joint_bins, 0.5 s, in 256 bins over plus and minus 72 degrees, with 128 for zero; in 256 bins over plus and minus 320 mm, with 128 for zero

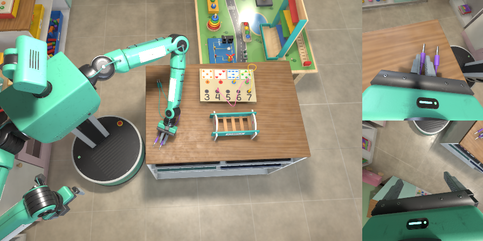R joints 97 46 -64 117 -70 115 -103, 458 -203 486, 0 0 -100, 0 100 0, 110. L joints 58 75 -109 113 119 -13 107, 408 287 18, 26 -66 -71, -93 -37 1, 13. Torso joints 706. Base. Camera 770 72 1491, -24 25 -94, 69 72 1

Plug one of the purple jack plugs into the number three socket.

128 128 128 128 128 128 128 255 138 130 120 132 115 127 143 0 128 128 128 128
